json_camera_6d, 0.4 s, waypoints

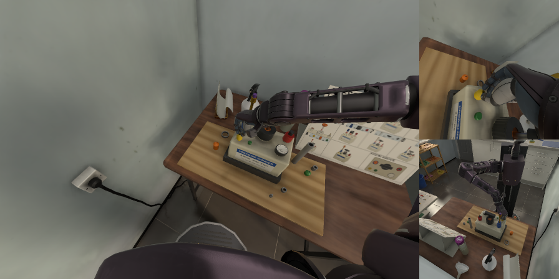R 114 -27 525, 1 59 80, -51 -69 52, 5, tips 13 30 104, 20 47 105, 5 48 105, -8 34 56, -18 33 50. Base. Camera 603, 0 -60 -80
{"arm": {"position": [0.114, -0.027, 0.525], "rotation": [-0.860, 0.416, -0.294, -0.510, -0.689, 0.516], "gripper": 0.005, "thumb": [0.013, 0.030, 0.104], "index": [0.020, 0.047, 0.105], "middle": [0.005, 0.048, 0.105], "ring": [-0.008, 0.034, 0.056], "little": [-0.018, 0.033, 0.050]}, "base": [0.000, 0.000, 0.000]}

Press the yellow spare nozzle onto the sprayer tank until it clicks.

{"arm": {"position": [0.113, -0.020, 0.533], "rotation": [-0.861, 0.411, -0.301, -0.509, -0.690, 0.514], "gripper": 0.000, "thumb": [0.013, 0.036, 0.104], "index": [0.020, 0.041, 0.105], "middle": [0.005, 0.042, 0.105], "ring": [-0.008, 0.034, 0.055], "little": [-0.018, 0.033, 0.050]}, "base": [0.000, 0.000, 0.000]}
